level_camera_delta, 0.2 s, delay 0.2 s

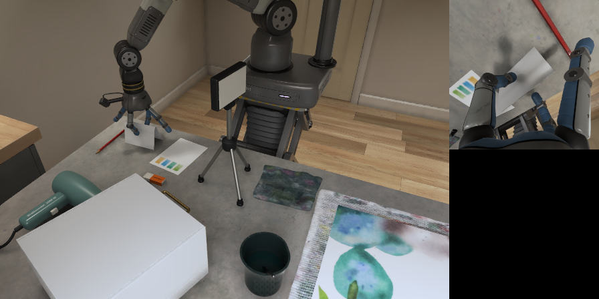R -259 572 891, 1 100 0, 38 -1 93, 40, tips 0 -26 123, 92 0 112, 0 28 124, -96 0 108. Camera 625, -1 59 80, 100 1 0

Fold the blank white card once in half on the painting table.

R499500500500501500475t500509499i503500497m500489498r500500500
